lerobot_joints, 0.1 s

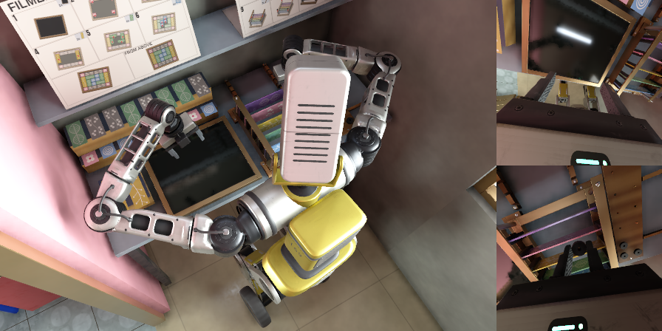R joints 89 60 -80 109 -93 100 -119, 429 -283 981, 5 -8 -100, -23 -97 7, 26. L joints 97 50 -78 112 107 -94 65, 388 149 1048, -2 -21 -98, 0 -98 21, 85. Torso joints 394. Base. Camera -210 321 2049, 38 -25 -89, -57 -82 -1
{"right_j1.pos": 88.6, "right_j2.pos": 59.7, "right_j3.pos": -80.4, "right_j4.pos": 108.8, "right_j5.pos": -93.1, "right_j6.pos": 99.8, "right_j7.pos": -118.5, "right_grip.pos": 24, "left_j1.pos": 97.2, "left_j2.pos": 49.6, "left_j3.pos": -78.2, "left_j4.pos": 112.5, "left_j5.pos": 107.5, "left_j6.pos": -93.7, "left_j7.pos": 65.3, "left_grip.pos": 78, "t1.pos": 394.2, "forward.pos": 0.0, "left.pos": 0.0, "turn_left.pos": 0.0}

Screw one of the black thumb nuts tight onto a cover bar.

{"right_j1.pos": 89.0, "right_j2.pos": 50.2, "right_j3.pos": -80.2, "right_j4.pos": 103.5, "right_j5.pos": -94.8, "right_j6.pos": 98.7, "right_j7.pos": -124.8, "right_grip.pos": 0, "left_j1.pos": 97.2, "left_j2.pos": 49.6, "left_j3.pos": -78.2, "left_j4.pos": 112.4, "left_j5.pos": 107.5, "left_j6.pos": -93.6, "left_j7.pos": 65.3, "left_grip.pos": 78, "t1.pos": 394.2, "forward.pos": -0.2, "left.pos": 0.0, "turn_left.pos": 0.0}
